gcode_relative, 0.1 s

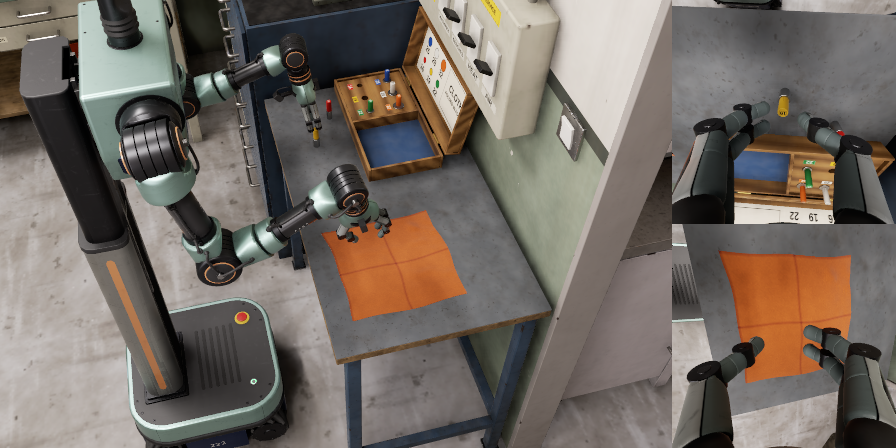R 479 -198 944, 23 21 -95, 97 0 23, 43, tips 0 -31 145, 12 29 146, -12 29 146. L 448 271 892, 14 -5 -99, 1 100 -5, 30, tips 0 24 146, 12 -23 146, -12 -23 146. Base. Camera 195 -1259 2267, 13 64 -76, 97 -23 -3

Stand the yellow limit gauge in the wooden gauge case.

T1 G91 G1 X0.0 Y0.0 Z0.0 A0.0 B0.0 C0.0 S43.5
T2 G91 G1 X0.0 Y0.0 Z0.0 A0.0 B0.0 C0.0 S27.8
T2 M100 (thumb) 0.0 -2.5 0.0
T2 M100 (index) 0.0 1.8 0.5
T2 M100 (middle) 0.0 1.6 0.5
